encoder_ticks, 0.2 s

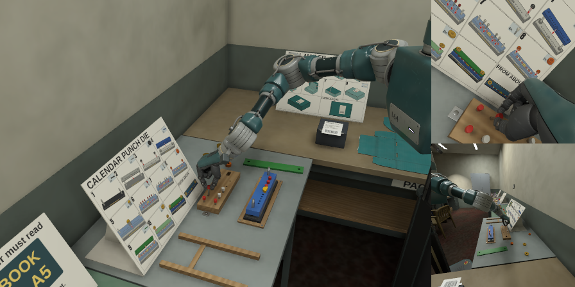R joints 64 51 -94 96 29 -64 95, 572 -244 865, 1 1 -100, 88 -47 0, 0, tips 15 35 124, 16 56 126, 7 44 72, -10 40 63, -21 39 57. Torso joints 792. Base. Camera 676 831 1632, -10 -87 -49, -99 12 0
2772,2633,975,3144,2376,1315,3128,0,15,35,124,16,56,126,7,44,72,-10,40,63,-21,39,57,792,0,0,2048

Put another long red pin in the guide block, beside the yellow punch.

2789,2672,989,3230,2390,1262,3128,0,16,47,121,18,43,122,7,44,69,-10,40,60,-20,39,55,792,0,0,2048
